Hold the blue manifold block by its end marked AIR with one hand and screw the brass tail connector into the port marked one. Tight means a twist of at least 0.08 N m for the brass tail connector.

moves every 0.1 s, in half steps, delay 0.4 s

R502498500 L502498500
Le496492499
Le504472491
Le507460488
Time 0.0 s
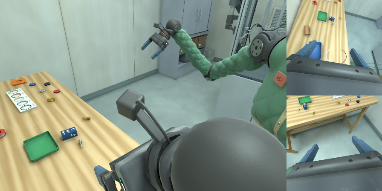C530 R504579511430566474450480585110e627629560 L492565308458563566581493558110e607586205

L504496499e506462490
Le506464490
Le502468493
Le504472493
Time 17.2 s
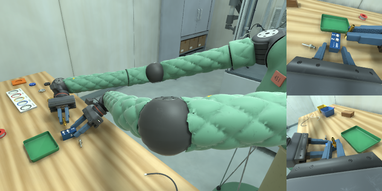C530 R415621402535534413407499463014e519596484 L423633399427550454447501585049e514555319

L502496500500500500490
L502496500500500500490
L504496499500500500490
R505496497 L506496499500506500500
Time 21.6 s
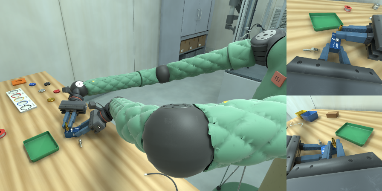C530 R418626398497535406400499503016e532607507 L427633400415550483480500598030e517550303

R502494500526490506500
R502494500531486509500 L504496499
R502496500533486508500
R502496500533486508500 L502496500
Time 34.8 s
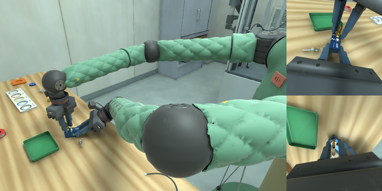C530 R418627399501600500527500596023e512565485 L426633400415550482480500598030e516550304

R501496498500390500500
R503496497500392500500
R503496497500390500500
R502496500500390500500
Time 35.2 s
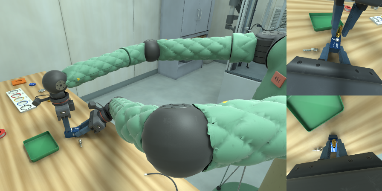C530 R418627399500600500446500584023e512564485 L426633400415550482480500598030e516550304

R502498500500392500500
R504498499500400500500
R503496497500438500500
R501496498
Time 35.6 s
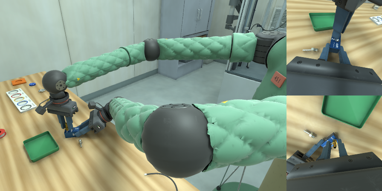C530 R418627399500600500401500516023e512563485 L426633400415550482480500598030e516550304

R501496498500498500500
R502496500500500500477
hold
hold
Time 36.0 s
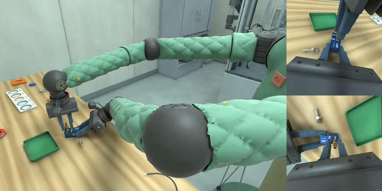C530 R418627399500600500413500450023e512563486 L426633400415550482480500598030e516550304

hold
hold
hold
R504498499502508500500
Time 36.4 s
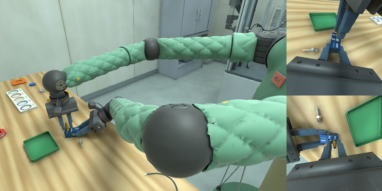C530 R418627399500600500414500449013e512563485 L427633400415550483480500598030e516550304

R504498499502546500500
R504498499500588500500
R504498499500606500500
R504498499500608500500
R504498499500612500500
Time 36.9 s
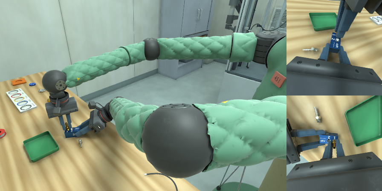C530 R418627399500600500410500455013e512563485 L427633400415550483480500598030e516550304

R504498499500612500500
R504498499502610500500
R504498499502610500500
R504498499500608500500e495506479
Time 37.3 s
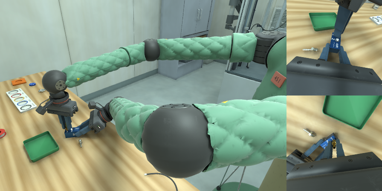C530 R418627399500600500405500532013e512564485 L427633400415550483480500598030e516550304

R504496499500610500500
R504496499502610500500
R504498499502610500500
R504498499500610500500
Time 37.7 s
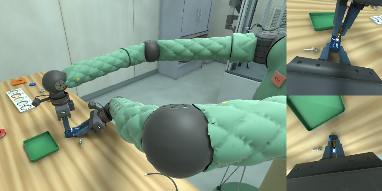C530 R418627399500600500461500592013e512565485 L427633400415550483480500598030e516550304

R504496499500608500500
R504496499502608500500
R504498499502608500500
R504498499500608500500
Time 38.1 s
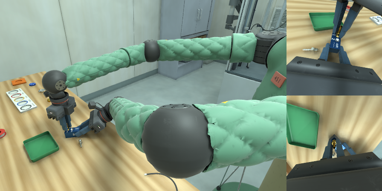C530 R418627399500600500543500590013e512565485 L427633400415550483480500598030e516550304

R504498499500610500500
R504498499500610500500
R504498499500602500500
R504498499500564500500
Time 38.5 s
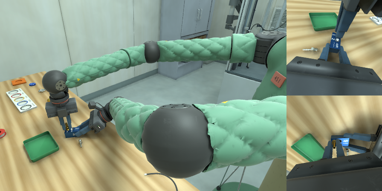C530 R418627399500600500596500529013e512566485 L427633400415550483480500598030e517550304

hold
hold
hold
R504496499501500498510
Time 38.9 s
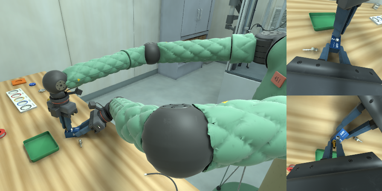C530 R418627399499600500589500454013e512568485 L427633400415550483480500598030e516550304

hold
R504496499500498500500
R504496499
R502496500500474500500
R501496498500430500500
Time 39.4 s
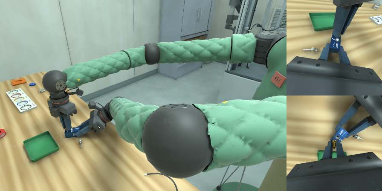C530 R418627399500600500587500450013e512568485 L427633400415550483480500598030e517550304

R503496497500400500500
R503496497500390500500
R502496500500392500500
R502496500500392500500
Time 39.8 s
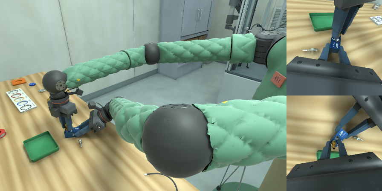C530 R418627399500600500590500457023e512568485 L426633400415550482480500598030e516550304

R502496500500392500500
R503496497500390500500
R503496497500392500500
R501496498500392500500
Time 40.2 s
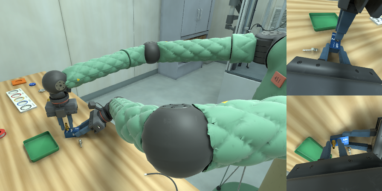C530 R418627399500600500594500535023e512567485 L426633400415550482480500598030e516550304

R502496500500392500500
R502496500500390500500
R502496500498392500500
R503496497498390500500
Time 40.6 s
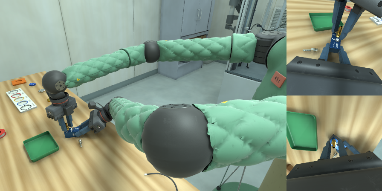C530 R418627399501600500536499593023e512566485 L426633400415550482480500598030e516550304

R504496499500390500500
R503496497500390500500
R501496498500392500500
R502496500500392500500
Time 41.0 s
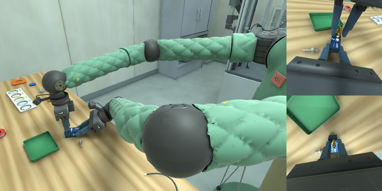C530 R418627399500600500456500590023e512564485 L426633400415550482480500598030e516550304

R502496500500390500500
R504498499500392500500
R503498497500416500500
R501496498500460500500
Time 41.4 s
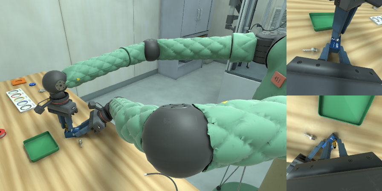C530 R418627399500600500404500527023e512564485 L426633400415550482480500598030e516550304

hold
hold
R504496499500502500477
hold
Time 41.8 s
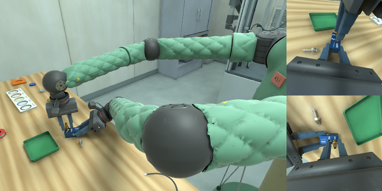C530 R418627399500600500412500453023e512563485 L426633400415550482480500598030e516550304

hold
hold
hold
hold
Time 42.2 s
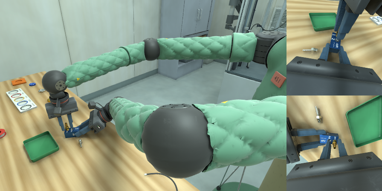C530 R418627399500600500414500449023e512563485 L426633400415550482480500598030e516550304

R504498499500524500500
R504498499500568500500
R504498499502600500500
R504498499502610500500
R504498499500610500500
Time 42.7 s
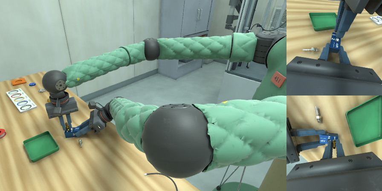C530 R418627399500600500414500449013e512563485 L427633400415550483480500598030e516550304

R504498499500610500500
R504498499502610500500
R504498499502612500500
R504498499502610500500e497506478
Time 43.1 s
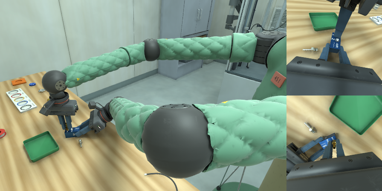C530 R418627399500600500401500512013e512564485 L427633400415550483480500598030e516550304

R504498499502610500500
R504498499502610500500
R504498499500610500500
R504496499500610500500
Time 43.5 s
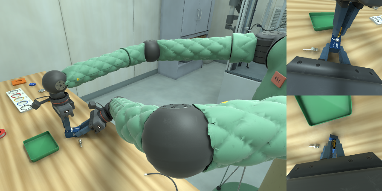C530 R418627399500600500443500582013e512565485 L427633400415550483480500598030e516550304

R504496499502610500500
R504498499502608500500
R506498499502608500500
R506498499500610500500
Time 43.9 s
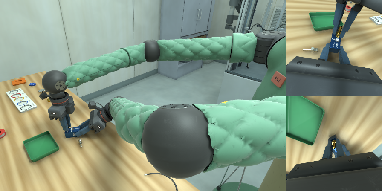C530 R418627399500600500523500597013e512565485 L427633400415550483480500598030e516550304

R504498499500608500500
R504498499500610500500
R503498497500608500500
R503498497500582498500
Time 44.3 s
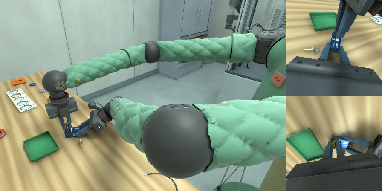C530 R418627399500600500588500547013e512566485 L427633400415550483480500598030e517550304

R504498499500540498500
hold
R504496499502500500500
hold
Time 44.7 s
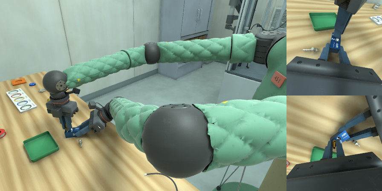C530 R418627399499600500594500467013e512568485 L427633400415550482480500598030e516550304

R503498497500498500510
hold
R504496499
hold
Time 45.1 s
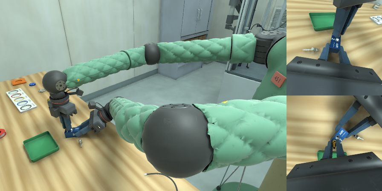C530 R418627399500600500587500450013e512569485 L427633400415550482480500598030e516550304

R502496500500476500500
R504496499500432500500
R504496499500402500500
R501496498500390500500
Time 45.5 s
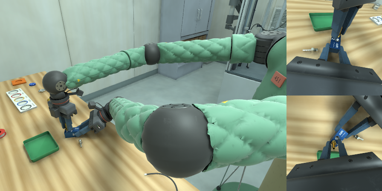C530 R418628399500600500587500451023e512569485 L426633400415550482480500598030e516550304

R501496498500392500500
R501496498500392500500
R502496500500390500500
R504496499500392500500
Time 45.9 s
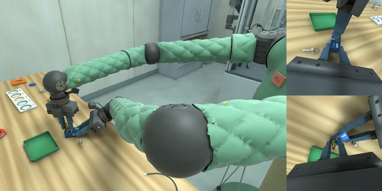C530 R418628399500600500600500494023e512568485 L426633400415550482480500598030e516550304

R504496499500390500500
R501496498500392502500
R501496498500392502500
R502496500500390500500
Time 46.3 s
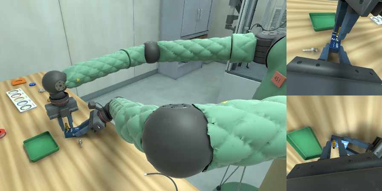C530 R418627399501600500572500570023e512566485 L426633400415550482480500598030e516550304

R504496499500392500500
R504496499500392500500
R501496498500392500500
R501496498500392500500
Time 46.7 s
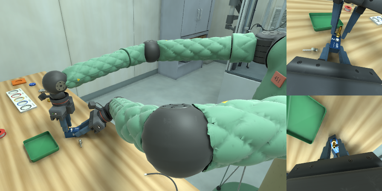C530 R418627399500600500495500600023e512565485 L426633400415550482480500598030e516550304

R503496497500392500500
R504496499500392500500
R502496500500390500500
R502496500500392500500
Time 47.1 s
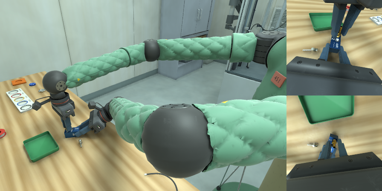C530 R418628399500600500423500564023e512564485 L426633400415550482480500598030e516550304

R503498497500418500500
R503498497502462500500
hold
R501496498500500500500
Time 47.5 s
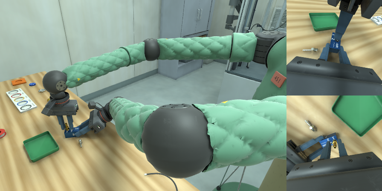C530 R418627399500600500401500484023e512563486 L426633400415550482480500598030e516550304

R502496500500500500477
hold
hold
hold
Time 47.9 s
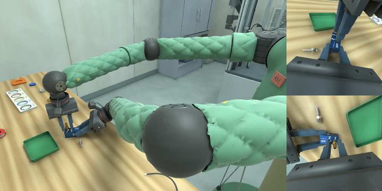C530 R418628399500600501414500449023e512563485 L426633400415550482480500598030e516550304

R504496499500526500500
R504496499500570500500
R504496499500600500500
R504496499500608500500
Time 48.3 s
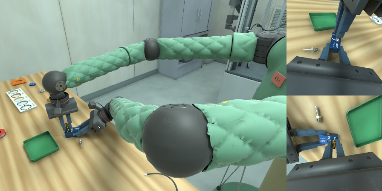C530 R418627399500600501414500449013e512563485 L427633400415550483480500598030e516550304

R504498499500612500500
R504498499500608500500
R504496499502610500500
R504496499502610500500e494506475
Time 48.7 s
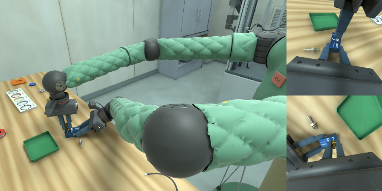C530 R418627399500600500400500491013e512563485 L427633400415550483480500598030e516550304

R504496499502612500500
R504496499500612500500
R504496499500610500500
R504496499502610500500
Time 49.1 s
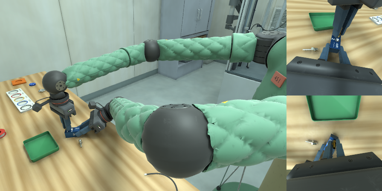C530 R418628399500600500427500568013e512565485 L427633400415550483480500598030e517550304

R504496499502612500500
R504496499502608500500
R504496499502612500500
R504496499502610500500
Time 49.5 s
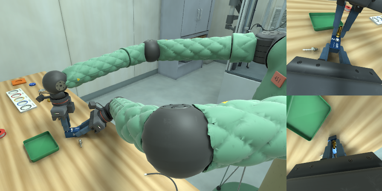C530 R418628399500600499501501600013e512565485 L427633400415550483480500598030e517550304

R503496497500610500500
R503498497500606500500
R504498499500608500500
R504496499500612500500
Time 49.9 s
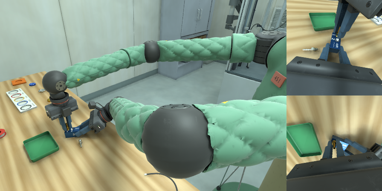C530 R418628399500600500576500566013e512566485 L427633400415550483480500598030e517550304

R504496499502584500500
R504496499502540500500
hold
hold
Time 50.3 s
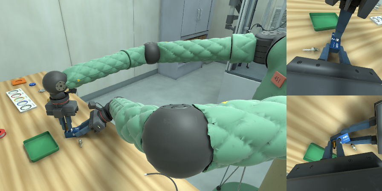C530 R418628399500600500599500487013e512568485 L426633400415550482480500598030e516550304

R504496499500500500510
hold
hold
hold
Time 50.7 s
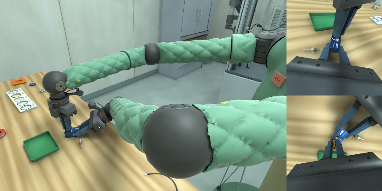C530 R418628399500600500587500451013e512569485 L426633400415550483480500598030e516550304

R501496498500492500500
R501496498500452500500
R504496499500412500500
R504496499500396500500
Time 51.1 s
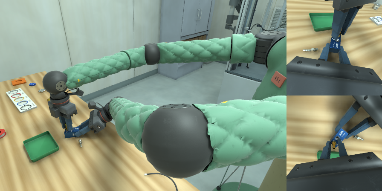C530 R418628399500600500587500450023e512569485 L426633400415550482480500598030e516550304

R501496498500390500500
R501496498500388500500
R501496498500392500500
R502496500500392500500
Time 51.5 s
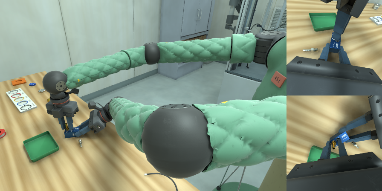C530 R418628399500600500600500493023e512568485 L426633400415550482480500598030e516550304

R504496499500390500500
R504496499500390500500
R501496498500392500500
R501496498500394500500
